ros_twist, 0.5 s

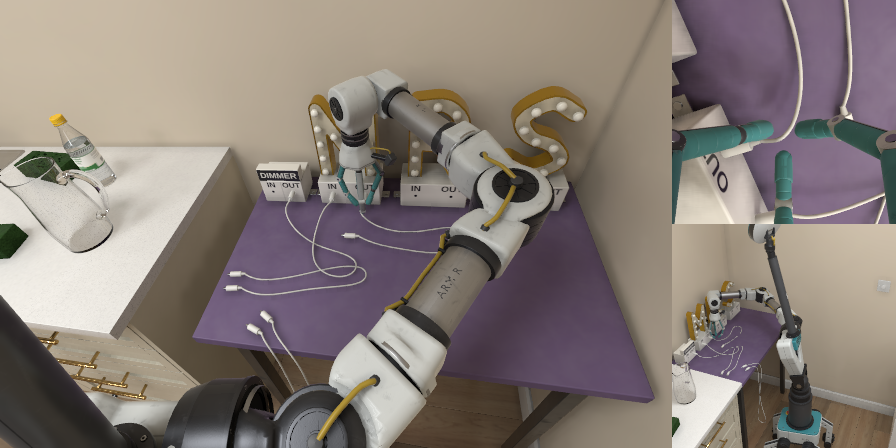R 668 -249 64, 4 0 -100, -53 85 -2, 22, tips 0 -17 200, 15 9 199, -15 8 200. Base. Camera 6 -276 696, 68 11 -72, 2 -99 -13

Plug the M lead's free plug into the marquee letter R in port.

twist: {linear: {x: -0.070, y: 0.014, z: 0.009}, angular: {x: 0.00, y: 0.02, z: 0.82}}
gripper: {position: 0.022}
thumb: {thumb_x: 0.000, thumb_y: 0.000, thumb_z: 0.000}
index: {index_x: 0.000, index_y: 0.000, index_z: 0.000}
middle: {middle_x: 0.000, middle_y: 0.000, middle_z: 0.000}
cmd_vel: {linear: {x: 0.000, y: 0.000}, angular: {z: 0.000}}
